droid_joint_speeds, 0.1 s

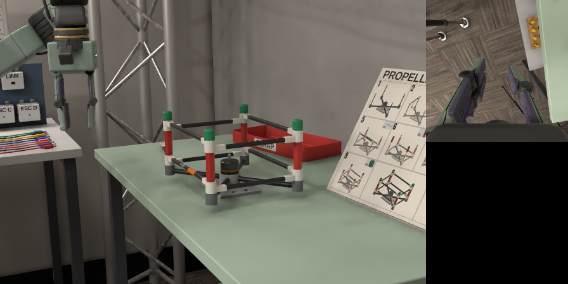R joints 8 119 76 97 -121 -98 -169, 431 -417 202, 0 0 -100, 85 -53 0, 36. Torso joints 578. Base. Camera -11 -1485 389, 57 80 -21, 81 -58 -3

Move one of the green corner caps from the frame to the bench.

[0.00, -0.02, 0.02, -0.02, 0.01, 0.00, 0.03, 0.70, 0.000, 0.032, -0.011, 0.00]
